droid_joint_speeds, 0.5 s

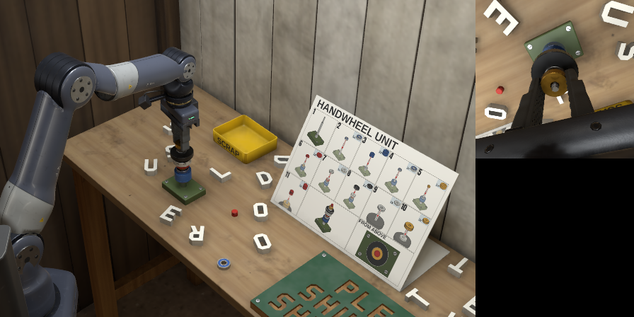R joints 44 39 65 1 76 -163, 438 -363 981, 1 0 -100, 87 49 1, 27. Torso joints 458. Base. Camera -1140 -375 2153, 79 -6 -61, -8 -100 0

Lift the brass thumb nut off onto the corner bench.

[0.00, -0.05, -0.12, 0.00, 0.17, 0.00, 1.00, 0.000, 0.000, 0.000, 0.000]
